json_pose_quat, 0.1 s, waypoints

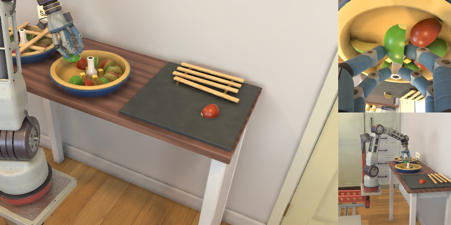R 710 78 98, -2 -45 -89, 98 15 -10, 23, tips 18 -19 146, 18 20 147, -18 13 144, -18 -13 144. Base. Camera -177 -669 683, 75 30 -60, 42 -91 7
{"arm": {"position": [0.710, 0.078, 0.098], "rotation": [0.139, 0.626, 0.745, -0.186], "gripper": 0.023, "thumb": [0.018, -0.019, 0.146], "index": [0.018, 0.020, 0.147], "middle": [-0.018, 0.013, 0.144], "ring": [-0.018, -0.013, 0.144]}, "base": [0.000, 0.000, 0.000]}

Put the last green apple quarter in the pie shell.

{"arm": {"position": [0.711, 0.079, 0.054], "rotation": [0.138, 0.628, 0.743, -0.184], "gripper": 0.009, "thumb": [0.018, -0.017, 0.146], "index": [0.018, 0.016, 0.146]}}
